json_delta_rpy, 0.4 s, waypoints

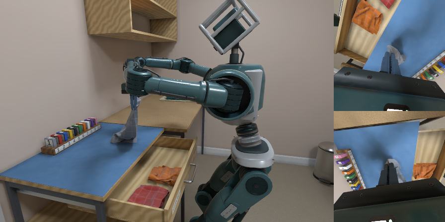R 588 -209 1051, 13 -1 -99, -98 -13 -12, 2. L 499 40 1044, 4 -1 -100, 94 33 4, 2. Base. Camera 56 956 1303, 27 -92 -27, -96 -28 -2

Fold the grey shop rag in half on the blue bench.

{"right": {"position": {"x": -40.0, "y": 30.2, "z": 37.6}, "rotation": {"roll": 0.8, "pitch": 3.1, "yaw": -3.4}, "grip": 0.00}, "left": {"position": {"x": -1.7, "y": 42.6, "z": 43.6}, "rotation": {"roll": 0.4, "pitch": 0.4, "yaw": -8.8}, "grip": 0.00}, "base": {"forward": 0.0, "left": 0.1, "turn_left": 0.0}}
